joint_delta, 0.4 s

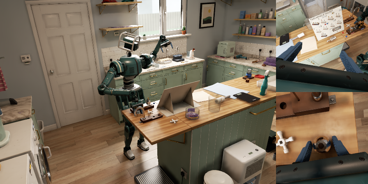R joints 44 57 -63 108 -136 72 58, 485 -286 903, 40 -5 -92, -13 -99 0, 58. L joints 99 123 -38 113 138 -93 140, 205 431 1379, 73 -37 -57, -63 -69 -36, 110. Torso joints 479. Base. Camera 1801 -1306 1811, -73 57 -38, 64 77 -6

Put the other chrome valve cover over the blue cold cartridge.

R500500500500500500500476 B500500500
